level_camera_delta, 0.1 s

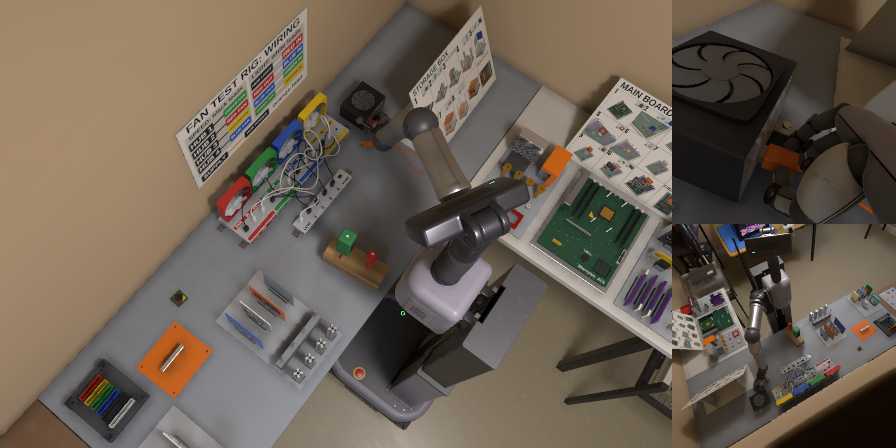R 198 1624 993, -42 84 35, 68 3 73, 3, tips 11 32 89, 14 56 92, 5 38 52, -9 36 47. Base. Camera 2443, 4 93 36, 100 -5 0

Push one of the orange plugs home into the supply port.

R494499505500499500497t508526478i509466471m500500500r500500500 B500500500
